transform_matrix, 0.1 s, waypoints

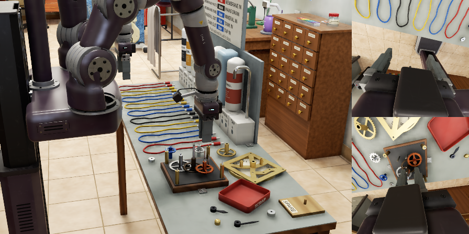R 402 -101 147, 0 1 -100, -4 -100 -1, 22. L 237 356 235, 0 -1 -100, -1 -100 1, 94. Base. Camera -47 -1241 711, 27 88 -38, 96 -29 1
right matrix: 0.999 -0.042 0.002 0.402 -0.042 -0.999 0.008 -0.101 0.002 -0.008 -1.000 0.147; gripper: 0.022
left matrix: 1.000 -0.009 -0.004 0.237 -0.009 -1.000 -0.007 0.356 -0.004 0.007 -1.000 0.235; gripper: 0.094
base: 0.000 0.000 0.000

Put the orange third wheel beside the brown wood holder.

right matrix: 0.999 -0.053 -0.002 0.397 -0.053 -0.999 -0.004 -0.116 -0.002 0.004 -1.000 0.103
left matrix: 1.000 0.000 -0.001 0.238 0.000 -1.000 0.000 0.356 -0.001 0.000 -1.000 0.235
